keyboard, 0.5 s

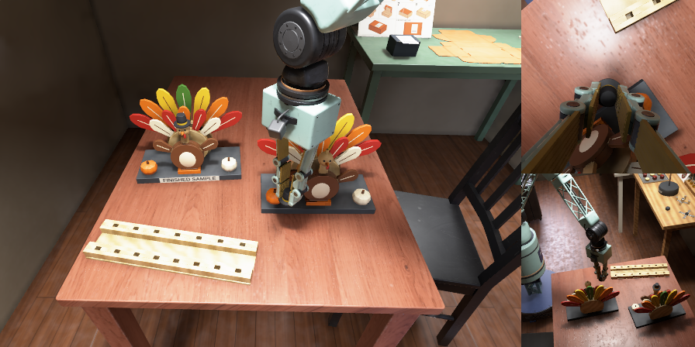R 73 489 508, -2 100 1, -71 -2 70, 24. Base. Camera 616, 1 65 76, 100 -2 0

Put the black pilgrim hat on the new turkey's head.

> d51 r95 w42 x12
